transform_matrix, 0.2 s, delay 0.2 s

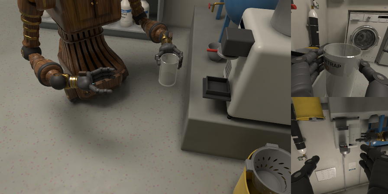R 480 -109 474, 57 82 0, -82 57 0, 104, tips 0 -62 145, 23 60 146, 0 60 146, -23 60 147. L 538 191 496, 84 -55 0, -55 -84 0, 77, tips 0 53 145, 23 -42 146, 0 -42 147, -23 -42 146. Camera 1199 -434 1166, -57 42 -71, 57 82 2
right matrix: -0.001 -0.820 0.572 0.480 0.005 0.572 0.820 -0.109 -1.000 0.004 0.004 0.474; gripper: 0.104; thumb: 0.000 -0.062 0.145; index: 0.023 0.060 0.146; middle: 0.000 0.060 0.146; ring: -0.023 0.060 0.147
left matrix: 0.003 -0.547 0.837 0.538 0.002 -0.837 -0.547 0.191 1.000 0.003 -0.001 0.496; gripper: 0.077; thumb: 0.000 0.053 0.145; index: 0.023 -0.042 0.146; middle: 0.000 -0.042 0.147; ring: -0.023 -0.042 0.146

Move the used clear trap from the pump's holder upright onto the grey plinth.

right matrix: -0.002 -0.820 0.572 0.480 0.005 0.572 0.820 -0.109 -1.000 0.004 0.003 0.474; gripper: 0.105; index: 0.023 0.061 0.147; middle: 0.000 0.061 0.147
left matrix: 0.001 -0.338 0.941 0.535 0.001 -0.941 -0.338 0.269 1.000 0.001 0.000 0.478; gripper: 0.062; thumb: 0.000 0.015 0.139; index: 0.023 -0.020 0.143; middle: 0.000 -0.020 0.143; ring: -0.023 -0.020 0.143
